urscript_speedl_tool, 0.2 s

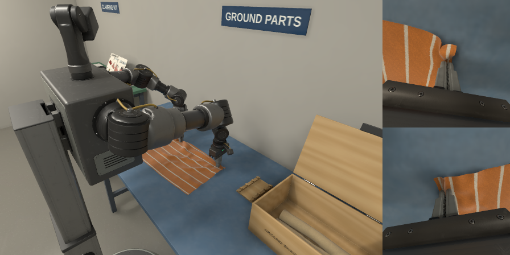R 135 789 984, 0 100 1, -71 1 -71, 2. L -74 789 1231, 0 100 0, 78 0 63, 2. Base. Camera 803, -1 49 87, 100 1 0

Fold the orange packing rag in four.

speedl(in_tool([0.000, 0.033, -0.066, 0.06, 0.01, 0.00]), a=5) # right
rq_move(247) # right
speedl(in_tool([0.001, -0.043, -0.070, -0.10, 0.01, 0.00]), a=5) # left
rq_move(246) # left
set_base([0.000, 0.000, 0.00])
